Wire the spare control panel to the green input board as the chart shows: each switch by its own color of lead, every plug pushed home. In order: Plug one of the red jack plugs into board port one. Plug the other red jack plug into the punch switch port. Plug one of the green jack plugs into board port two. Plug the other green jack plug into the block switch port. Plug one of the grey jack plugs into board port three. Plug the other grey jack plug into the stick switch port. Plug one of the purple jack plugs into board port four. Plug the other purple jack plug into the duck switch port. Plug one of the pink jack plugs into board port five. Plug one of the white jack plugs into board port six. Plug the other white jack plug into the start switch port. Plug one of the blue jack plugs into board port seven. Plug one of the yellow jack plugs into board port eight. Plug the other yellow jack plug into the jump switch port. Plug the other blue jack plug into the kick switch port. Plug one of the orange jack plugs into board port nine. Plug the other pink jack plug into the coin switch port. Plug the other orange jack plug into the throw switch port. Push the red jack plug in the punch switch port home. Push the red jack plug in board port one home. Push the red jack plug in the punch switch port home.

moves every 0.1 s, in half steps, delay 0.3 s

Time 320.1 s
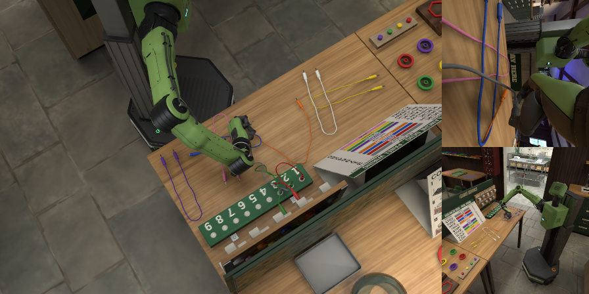C569 R503910427559565549442492581001t517535606i518558608m507545564r490543556e440835408

R564430430496560504500t500507497i501493496m500500499
R565432428496560500500t501508496i502492496r500500499
R565434428496560498500t501509496i502491495
R564438430496560496500
R562442430494560494500
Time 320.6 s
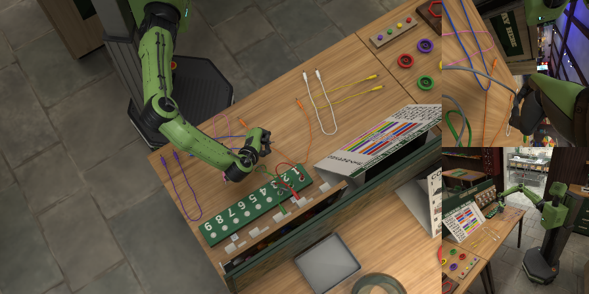C569 R519894404568572510492494599001t517535606i518558608m507545563r490543556e434832409

R560446434492560495500t501509495
R560448436492560497500
R560452438490560495500
R558456438488558495500
R553460445488554493500
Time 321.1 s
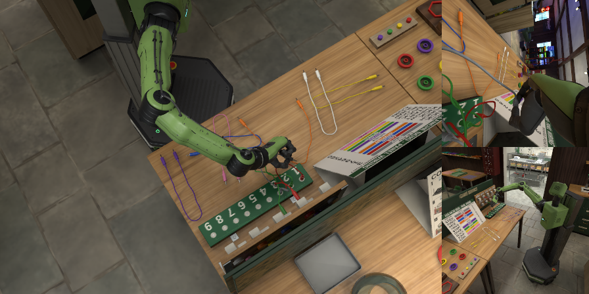C569 R534879386566570473540497591001t517535606i519558608m507545563r490543556e434826410

R547468453489546491500
R528482472492528495500
R511496489496510498500
Rt501508497i501492496
Rt501505498i501495497
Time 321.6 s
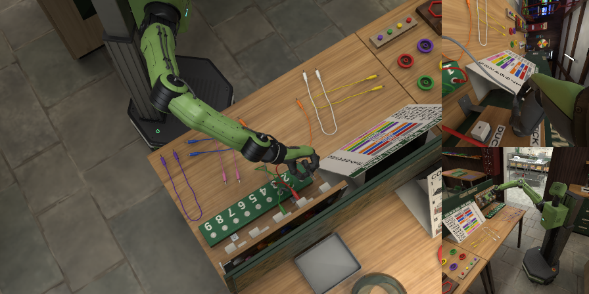C569 R547867369547563438580500560001t517536606i519558608m507545563r490543556e445816416

Rt500504498i500496498
Rr500500501
R500500504m500500501
R502500504t501504498
hold
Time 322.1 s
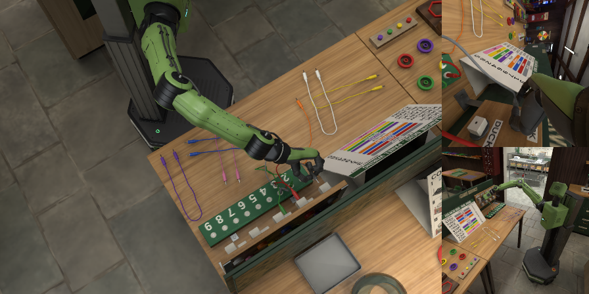C569 R548867367544562435582501557001t517535606i519558608m507545563r490543556e447815417

hold
hold
hold
hold
hold
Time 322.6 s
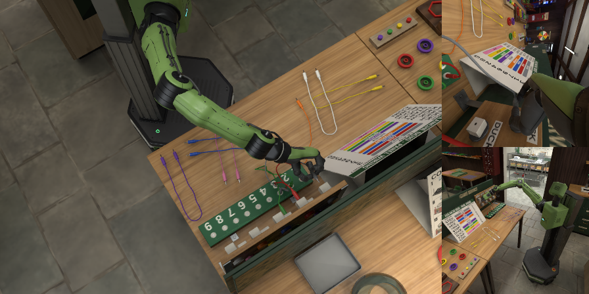C569 R548867368544562435582501557001t517535606i518558608m507545564r490543556e447815417

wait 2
R502500498496500500500
R504498494492500501500
R506498494492500503500
R506500494494500504500
R506500494496500506500
R505498492496500506500
R506498494496500504500
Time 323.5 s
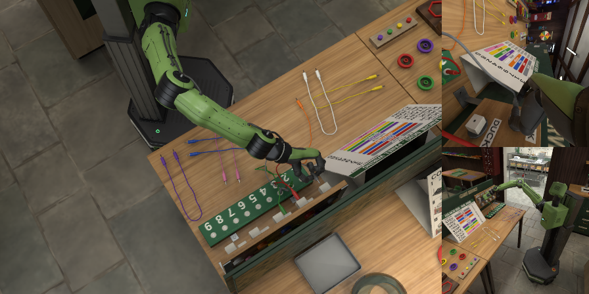C569 R549867366544559433582504557001t517535606i518558608m507545564r490543556e448815418

R506500494496500504500
hold
hold
hold
hold
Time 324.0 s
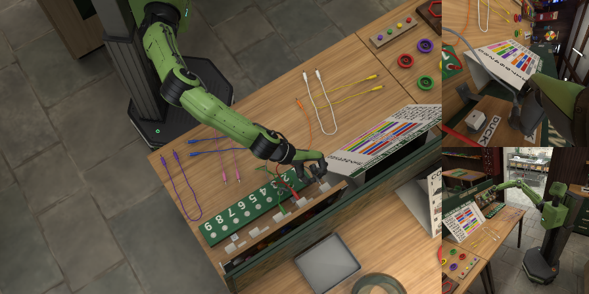C569 R550867364541559431582510557001t517535606i518558608m507545564r490543556e453815420

hold
hold
R498500498
hold
R500498498
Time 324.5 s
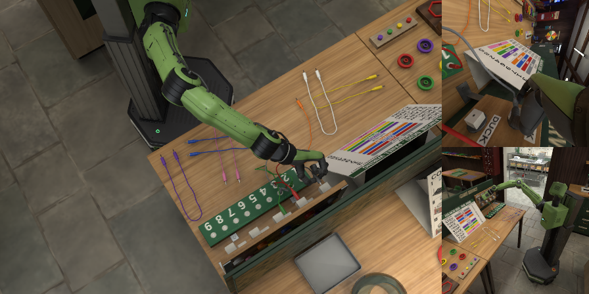C569 R550867364541559431582510557001t517535606i518558608m507545564r490543556e453815420

hold
Rt500504498i501495497
hold
R502500498t500506497i501493496
R504500494496500502500t501509496i502491495
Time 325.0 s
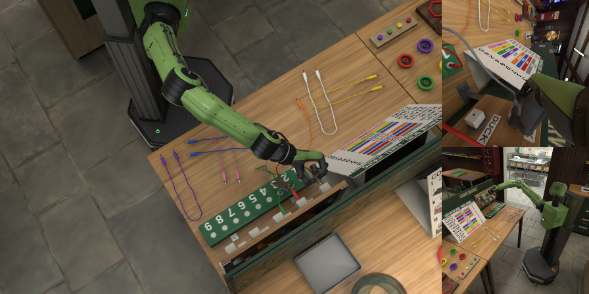C569 R550866364541559431582510557001t517535606i518558608m507545564r490543556e453815420

R505500492496500504500t501510495i502490494
R503502490498500504500t501512494i502488493
R503504490498500504500t502514492i503486492m500500499
R503502492498500504500t502516491i504484491r500500499
R505500492498500502500t502518489i504483489
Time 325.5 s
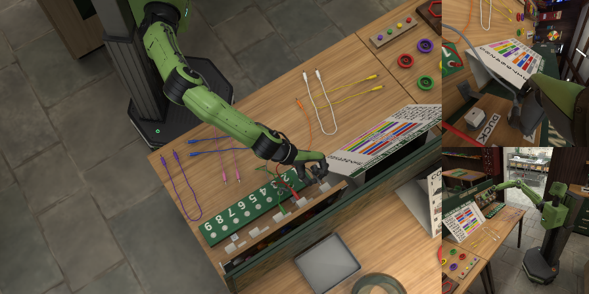C569 R551866363540559430582512556001t517535606i519558607m507545564r490543556e454815420

R503500492498500502500t502520488i504481488
R503502490
R503502490498502502500
R503502490i504481487
hold
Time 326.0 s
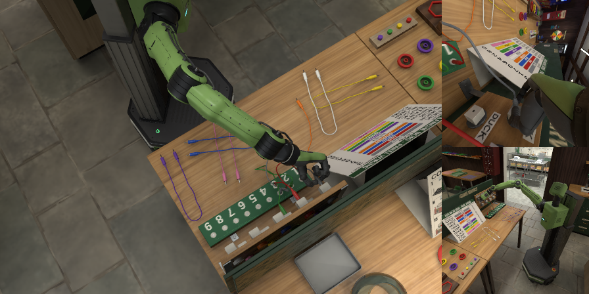C569 R551867363538559429581516556001t518536606i518558608m507545563r490543556e457815421

R501502492
R502502494498500502500
hold
R500502494500500500500
hold
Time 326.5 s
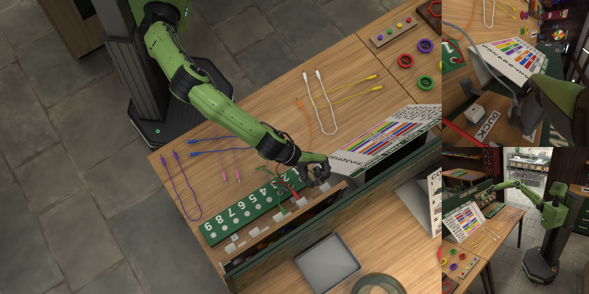C569 R552867362537559428581517556001t518536606i518558608m507545563r490543556e458815422

Rt501510495i502489495
R500502496t501500500i500499500
R500496500502498500500t500498500i500501500
R498484504504496498500t500497500i500503500
R493468514506492496500t499496500i499504500
R488454529508488493500i499504500m500500501r500499501
R488460529508488493500m500499505r500499505
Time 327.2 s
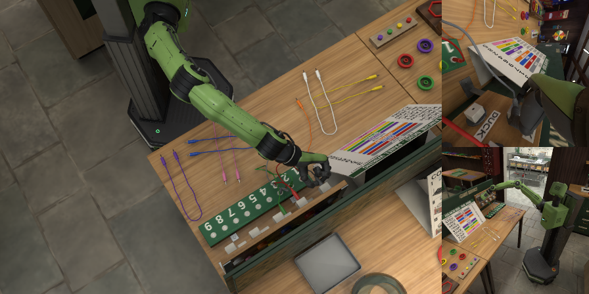C569 R552866362538559429580517557002t518534606i518559608m507545563r490543556e458815422

Rm500498507r500499505
R498498502t500499501i500501500m500499507r500499505
Rm499500506r500499505
Rr500499505
R500498502
